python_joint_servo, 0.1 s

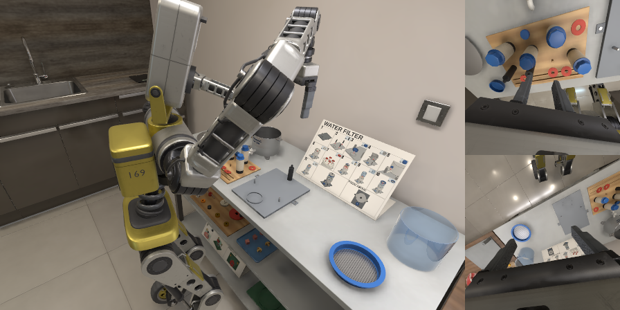R joints 158 30 -123 84 -36 105 -136, 363 -176 515, 0 0 -100, 0 100 0, 110. L joints 113 58 -124 100 -76 83 24, 409 320 161, -18 4 -98, -22 -98 0, 40. Torso joints 415. Base. Camera -68 -728 767, 36 77 -53, 91 -40 3
right.servo_j([2.765, 0.528, -2.155, 1.472, -0.624, 1.838, -2.374])
right.gripper.move(0.110)
left.servo_j([1.965, 1.004, -2.168, 1.744, -1.324, 1.454, 0.418])
left.gripper.move(0.040)
torso.move(0.415)
base.move(0.000, 0.000, 0.000)

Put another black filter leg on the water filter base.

right.servo_j([2.765, 0.527, -2.155, 1.471, -0.625, 1.839, -2.375])
left.servo_j([1.897, 1.125, -2.160, 1.760, -1.379, 1.497, 0.385])
